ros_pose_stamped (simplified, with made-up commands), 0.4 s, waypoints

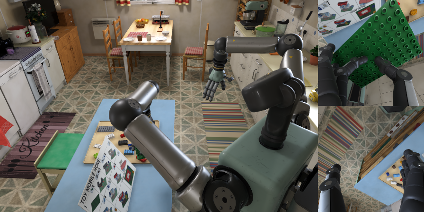R 526 -393 441, 0 0 -100, 0 100 0, 126, tips 0 -75 145, 23 74 147, 0 74 147, -23 74 147. L 575 83 344, 1 0 -100, 31 -95 0, 14, tips 0 17 145, 23 -79 145, 0 -15 146, -23 -79 145. Base. Camera -113 574 1112, 63 -54 -56, -66 -75 -3
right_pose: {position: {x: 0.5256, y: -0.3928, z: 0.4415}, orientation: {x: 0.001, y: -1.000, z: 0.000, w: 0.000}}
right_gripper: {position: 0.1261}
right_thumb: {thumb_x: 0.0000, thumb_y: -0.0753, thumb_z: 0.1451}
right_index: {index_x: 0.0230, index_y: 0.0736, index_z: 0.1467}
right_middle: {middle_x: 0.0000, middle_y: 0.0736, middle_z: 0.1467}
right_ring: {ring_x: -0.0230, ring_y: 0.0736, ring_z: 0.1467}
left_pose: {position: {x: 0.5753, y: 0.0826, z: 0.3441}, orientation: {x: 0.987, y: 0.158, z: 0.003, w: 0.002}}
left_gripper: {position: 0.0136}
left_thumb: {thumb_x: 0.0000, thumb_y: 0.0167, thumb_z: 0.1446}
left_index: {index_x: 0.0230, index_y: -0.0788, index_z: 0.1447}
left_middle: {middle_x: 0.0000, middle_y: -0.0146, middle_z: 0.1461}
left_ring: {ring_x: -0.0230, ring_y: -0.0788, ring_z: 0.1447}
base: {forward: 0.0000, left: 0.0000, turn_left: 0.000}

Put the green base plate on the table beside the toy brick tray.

right_pose: {position: {x: 0.5278, y: -0.3952, z: 0.4394}, orientation: {x: 0.001, y: -1.000, z: -0.001, w: 0.001}}
left_pose: {position: {x: 0.5769, y: 0.0763, z: 0.1995}, orientation: {x: 0.999, y: 0.050, z: 0.001, w: 0.003}}
left_gripper: {position: 0.0000}
left_thumb: {thumb_x: 0.0000, thumb_y: -0.0023, thumb_z: 0.1356}
left_index: {index_x: 0.0230, index_y: -0.0792, index_z: 0.1446}
left_middle: {middle_x: 0.0000, middle_y: 0.0129, middle_z: 0.1317}
left_ring: {ring_x: -0.0230, ring_y: -0.0792, ring_z: 0.1446}
